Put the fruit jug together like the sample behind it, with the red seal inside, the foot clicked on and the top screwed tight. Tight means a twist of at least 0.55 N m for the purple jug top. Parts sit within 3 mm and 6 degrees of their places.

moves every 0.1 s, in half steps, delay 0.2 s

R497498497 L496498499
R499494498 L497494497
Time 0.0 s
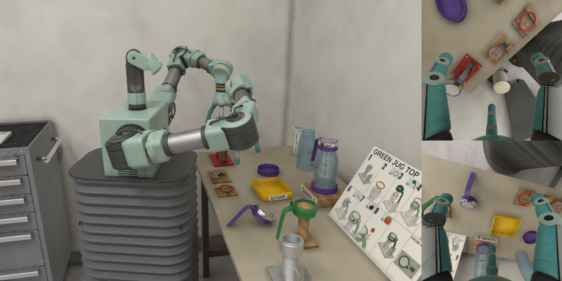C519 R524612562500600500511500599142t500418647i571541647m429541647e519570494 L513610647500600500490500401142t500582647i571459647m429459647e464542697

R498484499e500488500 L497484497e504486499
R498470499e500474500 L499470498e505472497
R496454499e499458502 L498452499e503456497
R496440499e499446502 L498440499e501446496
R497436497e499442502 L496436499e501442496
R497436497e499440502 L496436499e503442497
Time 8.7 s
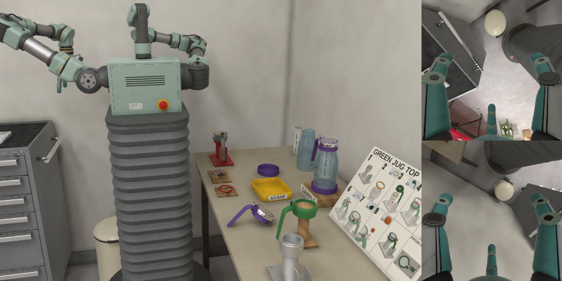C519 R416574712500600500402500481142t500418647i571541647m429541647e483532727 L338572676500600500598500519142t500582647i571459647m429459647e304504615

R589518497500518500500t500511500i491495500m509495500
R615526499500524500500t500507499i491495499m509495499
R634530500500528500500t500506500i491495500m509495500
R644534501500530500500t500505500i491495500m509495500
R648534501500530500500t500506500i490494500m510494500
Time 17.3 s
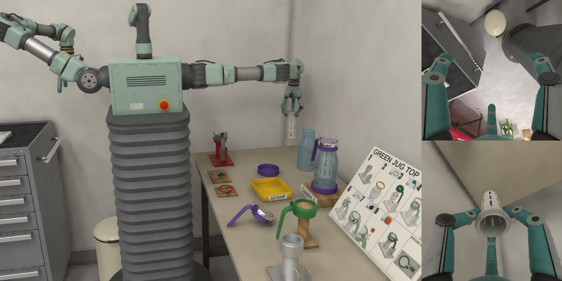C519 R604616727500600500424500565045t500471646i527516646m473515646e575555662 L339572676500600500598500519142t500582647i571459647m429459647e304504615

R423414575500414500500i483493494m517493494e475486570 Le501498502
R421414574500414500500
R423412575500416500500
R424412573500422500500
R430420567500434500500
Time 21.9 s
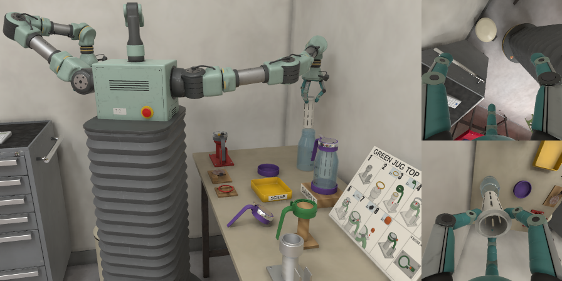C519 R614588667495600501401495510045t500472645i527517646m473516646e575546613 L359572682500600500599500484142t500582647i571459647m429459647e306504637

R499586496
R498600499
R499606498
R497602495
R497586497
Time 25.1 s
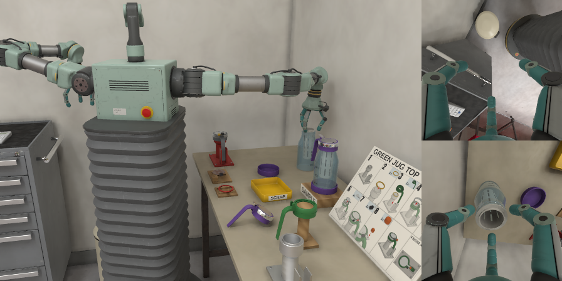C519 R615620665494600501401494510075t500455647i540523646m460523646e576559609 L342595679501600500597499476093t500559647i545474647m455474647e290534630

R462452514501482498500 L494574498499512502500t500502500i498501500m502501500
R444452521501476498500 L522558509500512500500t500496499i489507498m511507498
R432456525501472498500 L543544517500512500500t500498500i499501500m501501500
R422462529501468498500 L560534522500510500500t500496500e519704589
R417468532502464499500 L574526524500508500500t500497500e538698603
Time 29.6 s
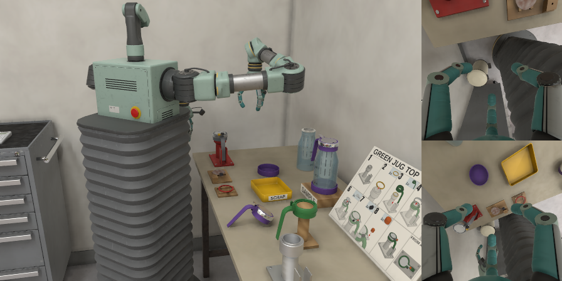C519 R548588638500600500426500433078t500453646i541524646m460524646e570548574 L469631667500600500548500412079t500548647i541476647m459476647e419584714

B501505417
B501506416
B502506417
B502505419
B502505422
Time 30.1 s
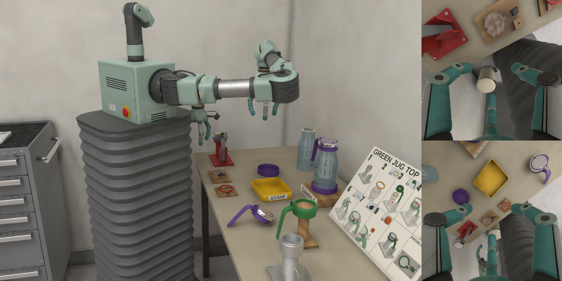C519 R553588601500600500409500458078t500453646i541524646m460524646e554548534 L487631653499600500519500402079t500548647i541476647m459476647e453584713

B501505425
B501505429
B501504434
B502504439
B501504445
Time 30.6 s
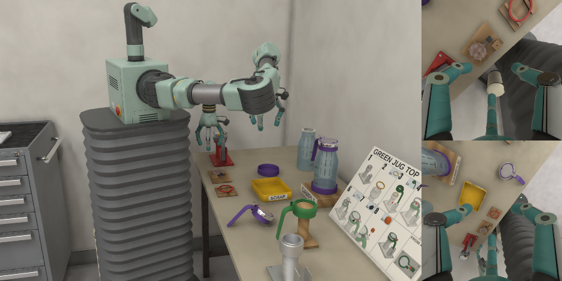C519 R547588567500600500401500486078t500453646i541524646m460524646e529548502 L499631636499600500491500400079t500548647i541476647m459476647e483584703

B501503452
B501503460
B501502468
B500502476
B500501484
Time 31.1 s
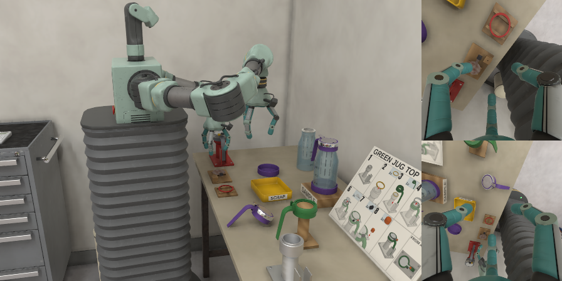C519 R537588546500600500400500506078t500453646i541524646m460524646e507548486 L504631623499600500471500404079t500548647i541476647m459476647e502584692

B500500492
hold
hold
hold
hold
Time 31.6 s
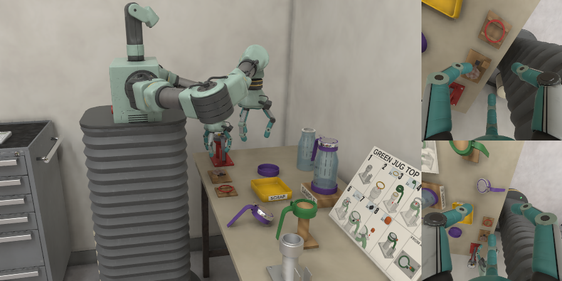C519 R534588541500600500401500511078t500453646i541524646m460524646e501548482 L504631619499600500466500406079t500548647i541476647m459476647e506584688

hold
L501506496
L506516487e503500489
L514534473e509496478
L525550459e512496466
L533570445e514500452
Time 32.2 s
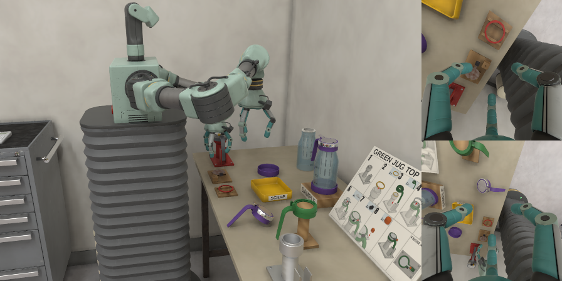C519 R534588541500600500401500511078t500453646i541524646m460524646e501548482 L505632618499600500466500406079t500548647i541476647m459476647e506585687

L540580437e510516440
L539580439499498498500e506522439
L533570445e505516447
L522552461
L514532475
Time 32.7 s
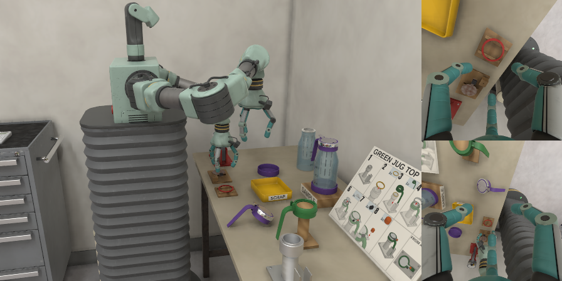C519 R534588541500600500401500511078t500453646i541524646m460524646e501547482 L512645608499600500466500406079t500548647i541476647m459476647e508586678

L506516487
hold
L500500500
hold
hold
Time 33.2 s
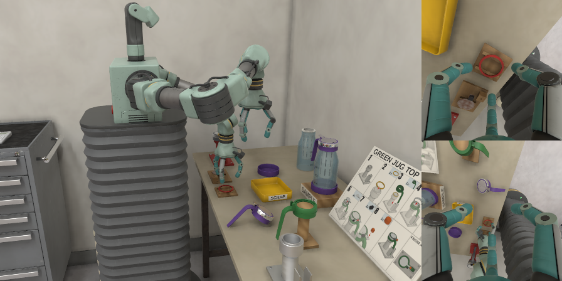C519 R534588541500600500401500511078t500453646i541524646m460524646e501547482 L515653602500600500467500406079t500548647i541476647m459476647e509587672

hold
hold
L495494503
hold
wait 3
L498508501t500498500i497501500m503501500
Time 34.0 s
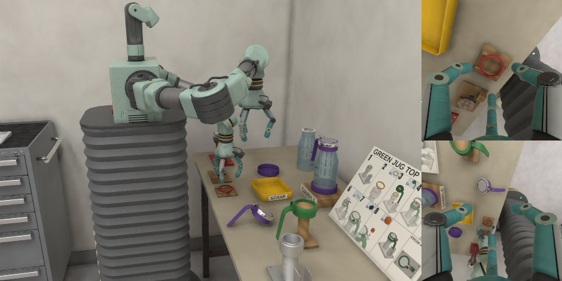C519 R534588541500600500401500511078t500453646i541524646m460524646e501547482 L515652602500600500467500406079t500548647i541476647m459476647e509587672

L499520504t500493499i492505499m508505499
L499542504t500498500i497502500m503502500
L499556504i501500500m499500500
L497562503i503498500m497498500
L498556501
L498540501e494514492
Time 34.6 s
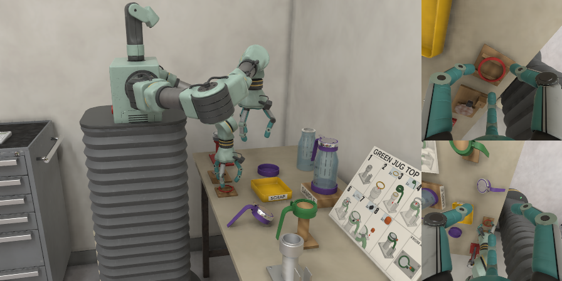C519 R534588541500600500401500511078t500453646i541524646m460524646e501547482 L515659603500600500467500406072t500545647i538479647m462478647e508590672

L498524501e500502492
L498512501e504494495
Le504496495
hold
hold
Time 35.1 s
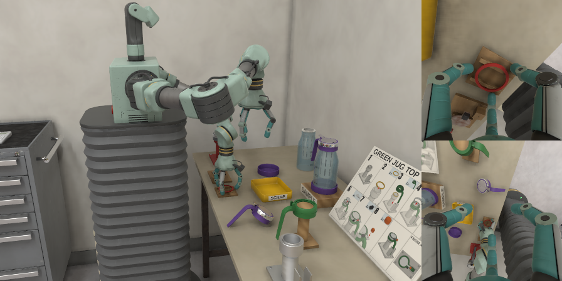C519 R534588541500600500401500511078t500453646i541524646m460524646e501547482 L515666603500600500467500406075t500546647i539477647m461477647e506594671

hold
L498496501t500496500i496502500m504502500
L498494501t500495500
Lt500495500i496502500m504502500
L498494501t500495500i496502500m504502500
L498490501t500495500i496502500m504503500
L498482501t500495500i496503500m504503500
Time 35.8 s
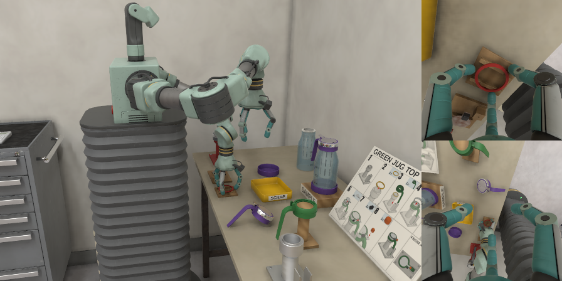C519 R534588541500600500401500511078t500453646i541524646m460524646e501548482 L515666602500600500467500406066t500541647i536479647m464479647e507593671

L498470501500494500500t500495500i496503500m504503500
L498462501500486500500t500497499i496502499m504502499
L498460501500470500500t500493498i491505498m509505498
L498464501500454500500t500489496i485509495m515508495
L499474502500436500500t500488497
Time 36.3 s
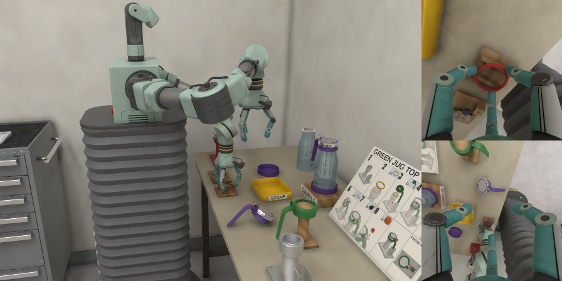C519 R534588541500600500401500511078t500453646i541524646m460524646e501548482 L515662602500600500471500404060t500537647i533481647m467481647e508590671

L499482502500422500500t500489497e498504499
L497488503502416501500e501500498
L498488501500414500500t500492499i491505498m509505498e501498498
L498490501500420500500t500493499i494504499m506504499e501498496
L498492501500444500500t500502503i503498504m497499504e501498498
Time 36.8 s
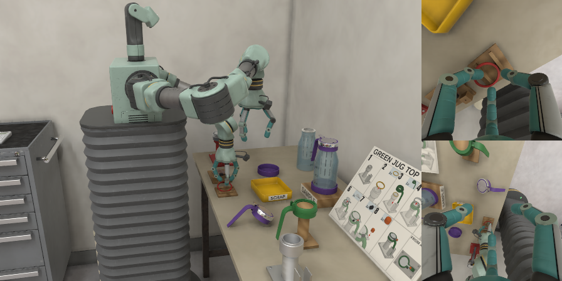C519 R534588541500600500401500511078t500453646i541524646m460524646e501548482 L515658603500600500512500401033t500526644i520488643m480488643e508591672

Lt500502503i503498504m497498504
Lt500501503i503498504m497499504
Lt500497501i499501502m501501502
Lt500495500i497502501m503502501
Lt500495500i496502500m504502500
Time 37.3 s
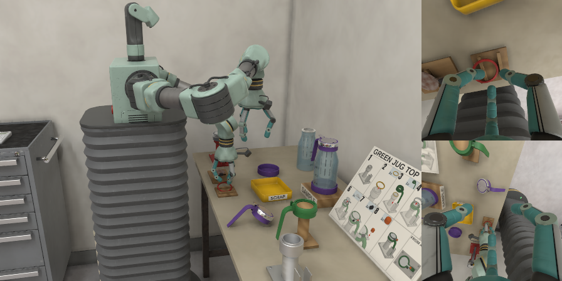C519 R534588541500600500401500511078t500453646i541524646m460524646e501547482 L515657603500600500546500411031t500525646i520488646m480488646e508590672

Lt500495500i495503500m505503500
Lt500495500i495503500m505503500
Lt500495500i495503500m505503500
Lt500495500i495503500m505503500
Lt500495500i495503500m505503500
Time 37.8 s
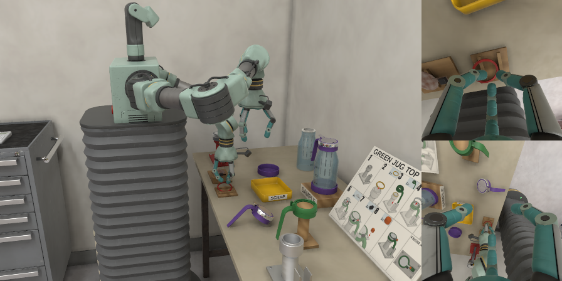C519 R534588541500600500401500511078t500453646i541524646m460524646e501547482 L515657603500600500547500412017t500516647i514492647m486492647e508590672

Lt500495500i495503500m505503500
Lt500495500i495503500m505503500
Lt500495500i495503500m505503500
L498498501500498500500t500506500i505497499m495497499
L497498503500494500500t500516500i514492499m486492499
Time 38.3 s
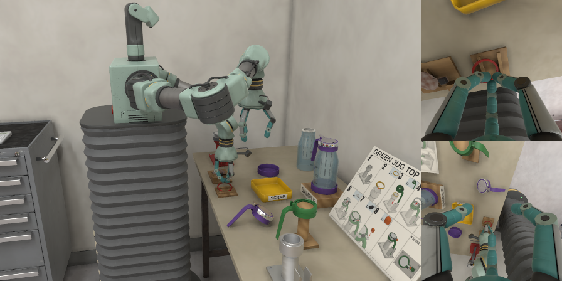C519 R534588541500600500401500511078t500453646i541524646m460524646e501547482 L515657603500600500547500411003t500510647i508495647m492495647e508590672

L497498503502488499500t500521500i519489499m481489499
L496498505504480499500t500527500i525486500m475486500e505492491
L496498505506470500500t500523499i522487500m478487500
L496498505509464498500t500516499e507488485
L494498507509462498500
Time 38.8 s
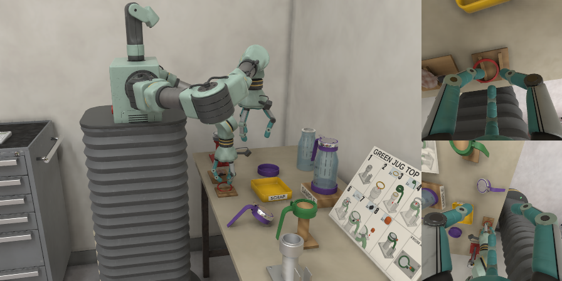C519 R534588541500600500401500511078t500453646i541524646m460524646e501547482 L515657603500600502553502415049t500534647i528484647m472484647e508590671

L494500507511462499500t500502500e507486483
L496500507511460499500e507486483
L496500507509460498500e507488483
L496498507509460498500e504496487
L496498507509460498500e502500486
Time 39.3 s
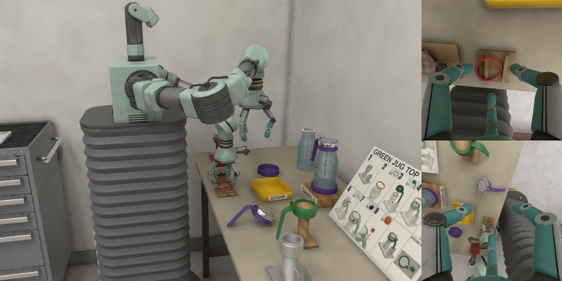C519 R534588541500600500401500511078t500453646i541524646m460524646e501547482 L515657604499600508571506430074t500545646i539477646m461478646e509588669

L496500507508460500500e503496484
L496500507508462500500e505490485
L496502507509464498500
L496510507509470498500
L496516505506476500500
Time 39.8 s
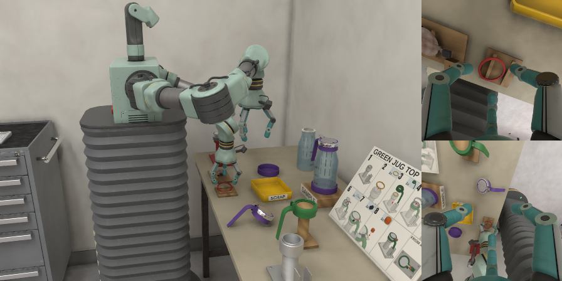C519 R534588541500600500401500511078t500453646i541524646m460524646e501547482 L514658605497599514589509455074t500545646i539477646m461477646e510586666

L497526503
L498532501
L498534501
L498530501
L498520501
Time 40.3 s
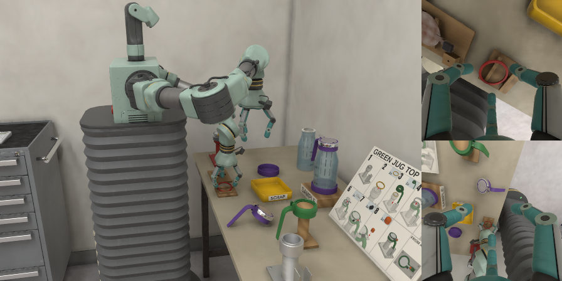C519 R534588541500600500401500511078t500453646i541524646m460524646e501547482 L514662606495598517594511468074t500545646i539477646m461477646e509590664

L498512501
hold
hold
L497502503501500498500t500499500i499501500m501501500
L498502501501500496500t500495500i496503500m504502500
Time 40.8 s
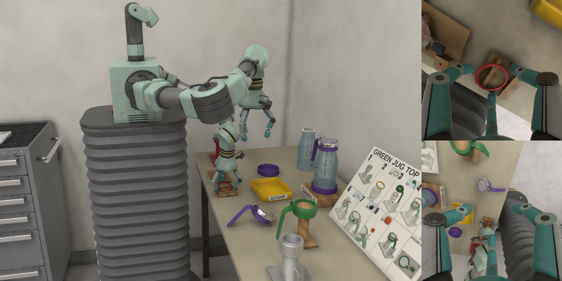C519 R534588541500600500401500511078t500453646i541524646m460524646e501547482 L514666606495598517594510468074t500544646i539477646m461477646e508591664

Le503494497
Li496502500
Lt500496500i496502500m504503500
Lt500496500i496502500
Lt500496500i496502500
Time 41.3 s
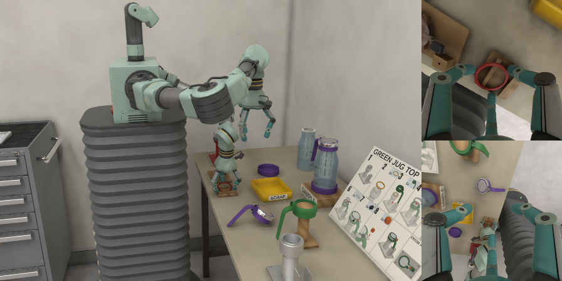C519 R534588541500600500401500511078t500453646i541524646m460524646e501548482 L514666606497599517594509468067t500540646i536480647m463478646e508591664

Lt500501500i499500500m504503500
Li501500500
Li501500500m503503500
L497500503m503503501
Lm503502501
Lm500500501
Lt500496500i494504499m505503499
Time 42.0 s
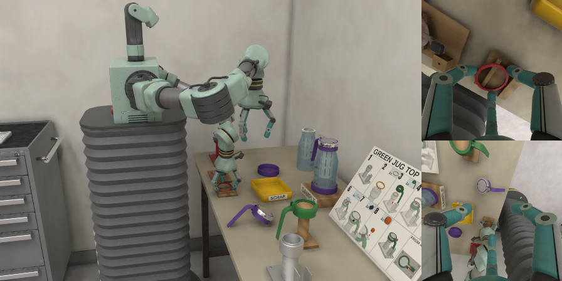C519 R534588541500600500401500511078t500453646i541524646m460524646e501548482 L514666606497599517594509468061t500539646i534480647m467481647e508591664

L499498504t500494499i492505498m506504498
L498494506t500494499i492505498m507504498
L498486506t500494499i492504498
L499474504
L498460508501494498500i492504498m508504498
L495444517499484498500t500494499i491505498m509505498
L493430538498470493500t500492498i489506497m510506497
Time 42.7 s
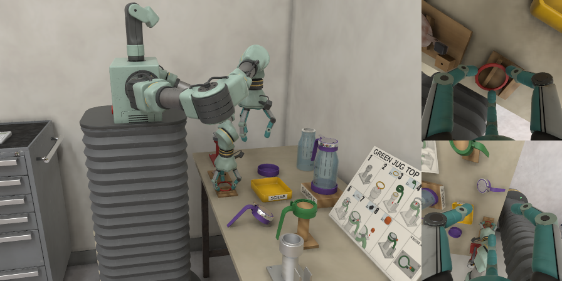C519 R534588541500600500401500511078t500453646i541524646m460524646e501548482 L514664606497598517594509468058t500537646i532481646m468482646e509589664

L490418555497454491500t500492498i491505498m508505498
L491428558498452491500t500498501i500500502m500500502
L494450540t500500502i501500503m499499503
Lt500500502i501500503m499499503
Lt500497501i498501501m502501501
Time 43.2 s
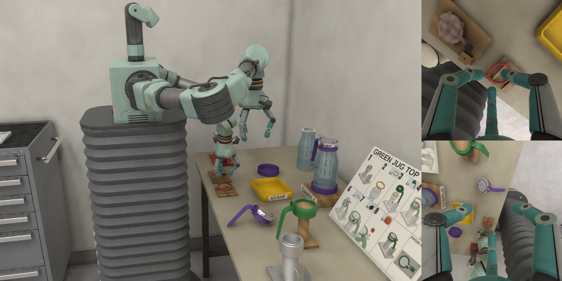C519 R534588541500600500401500511078t500453646i541524646m460524646e501548482 L513652613498599515599504488034t500527644i520488644m479488644e510583674

L498496501t500496500i496502500m504502500
Lt500496500i495502500m504502500
Lt500495500i496502500m504502500
Li496503500m504502500
Lt500496500i496503500m504502500
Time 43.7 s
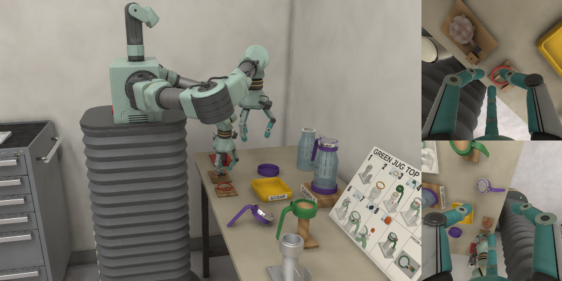C519 R534588540500600500401500511078t500453646i541524646m460524646e501548482 L513649615498599515600503495031t500524646i520488647m480488646e510582676

Lt500495500i496503500m504502500
Li496502500m504503500
Lt500495500i495503500m504503500
Lt500495500i495503500m504503500
Lt500495500i495503500m504502500
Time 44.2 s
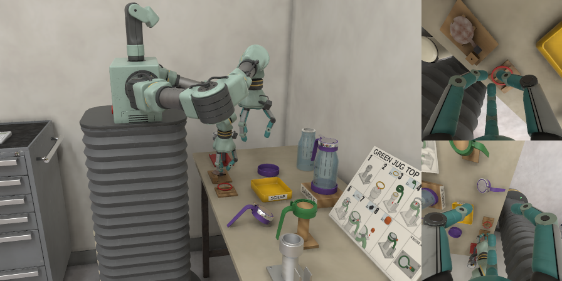C519 R534588541500600500401500511078t500453646i541524646m460524646e501548482 L513649615498599515600503495018t500518646i514492647m485491647e510582676

Lt500495500i495503500m504502500
Lt500495500i495503500m505502500
Lt500495500i495503500m505503500
Lt500505500i506496500m496498500
L498500499498502499500t500513499i514492499m487493499
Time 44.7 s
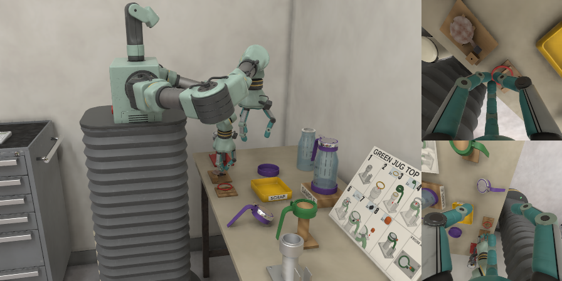C519 R534588541500600500401500511078t500453646i541524646m460524646e501548482 L513649615498599515600503495004t500510647i507496647m490494647e510582676

L499502496496506499500t500523500i518489499m480488500
L498508491494510500500t500525500i525486500m476486500
L500512487492514500500t500524500i522487500m479488500
L500516485492516500500t500515500
L500516485490518499500
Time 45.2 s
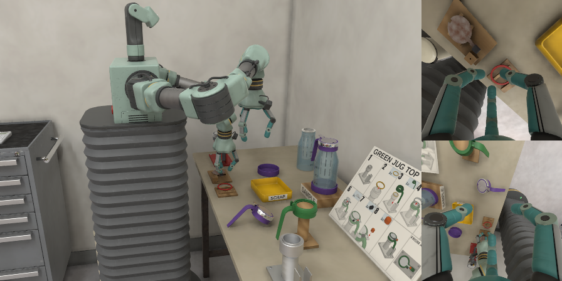C519 R534588541500600500401500511078t500453646i541524646m460524646e501548482 L513650615498599514600503492040t500530647i523487647m475486647e510582676

L501518484490520499500
L499518483490520499500
L501518484490520499500
L501518484490518499500
L500518485490518499500
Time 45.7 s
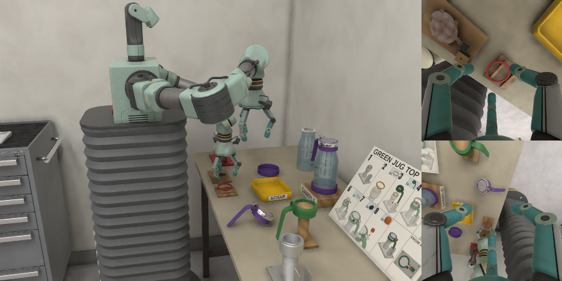C519 R534588541500600500401500511078t500453646i541524646m460524646e501548482 L514653611499600508598502480072t500544647i538478647m462478646e509585676

L500520487490516499500
L499526489492512500500
L498532493
L497536497
L498534499498502499500
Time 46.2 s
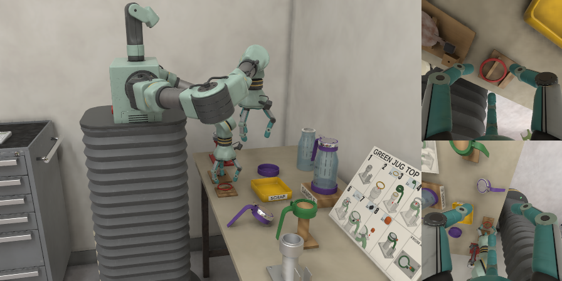C519 R534588541500600500401500511078t500453646i541524646m460524646e501548482 L514658608500600501595500468073t500544647i538478647m462478646e508589676

L498530501
L498524501
L498518501
hold
L498504501
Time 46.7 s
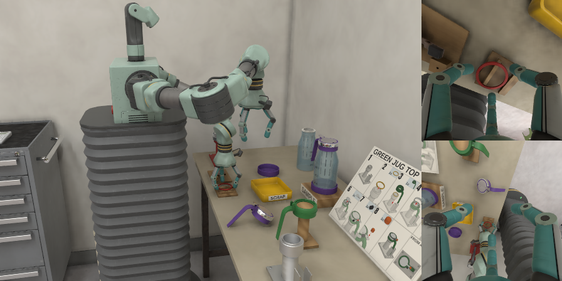C519 R534588541500600500401500511078t500453646i541524646m460524646e501548482 L514665607500600500594500467073t500544647i538478647m462478646e506593676

hold
hold
hold
Lt500495500i496503500m504502500
hold
Lt500495500i496503500m504502500
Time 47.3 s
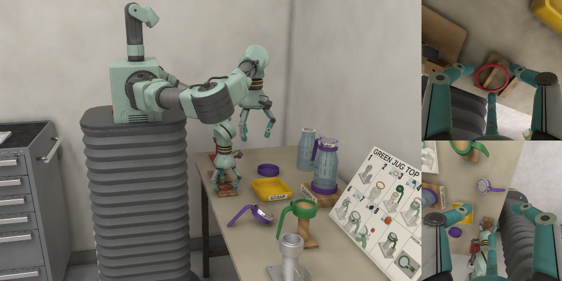C519 R534588541500600500401500511078t500453646i541524646m460524646e501548482 L514666607500600500594500467073t500544647i538478647m462478646e505594676

Lt500495500i496502500m504502500
Lt500495500i496502500m504502500
Lt500495500i495502500m504502500
Lt500497499i496502499
Lt500493498i491505498m509506498
Lt500489497i486509496m514509496
Li486509495m515509495
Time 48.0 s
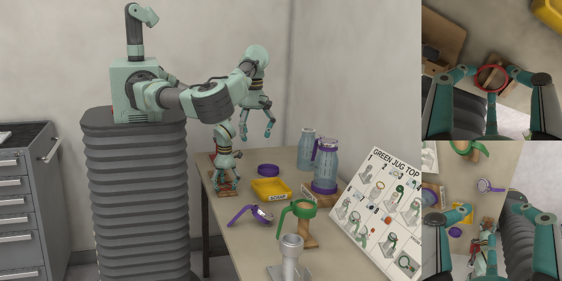C519 R534588541500600500401500511078t500453646i541524646m460524646e501548482 L514666607500600500594500467061t500537647i533481647m466480647e505594676

Lt500489497
hold
Li487507496
Lm513508496
hold
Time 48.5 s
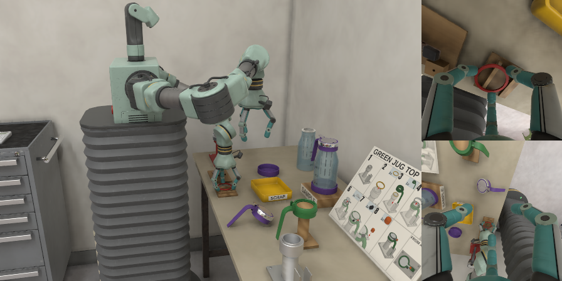C519 R534588541500600500401500511078t500453646i541524646m460524646e501548482 L514666607500600500594500467058t500537647i532482646m467481646e505594676

hold
L498492501
L498486501
L498474501500498500500
L498466501500494500500
L499460502500484500500
L499462502500470500500
L498468501500452500500
